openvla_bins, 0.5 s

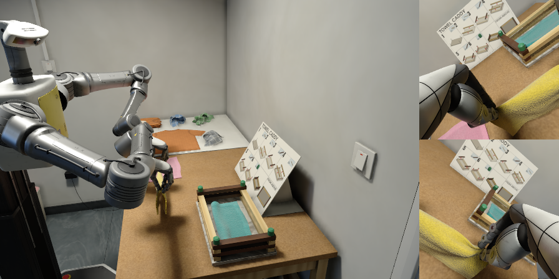R -187 191 1158, 3 92 39, 98 -10 17, 0, tips 16 37 135, 28 51 135, 7 55 136, -11 51 132. L -230 116 1337, 2 92 39, -98 10 -17, 0, tips 17 -39 135, 18 -55 136, 7 -55 136, -11 -52 131. Base. Camera 771, -2 -92 -39

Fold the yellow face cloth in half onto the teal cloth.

152 132 89 128 128 128 0 128 128 128 128 128 128 128 128 128 128 128 128 152 133 89 128 128 128 0 128 128 128 128 128 128 128 128 128 128 128 128 128 128 128
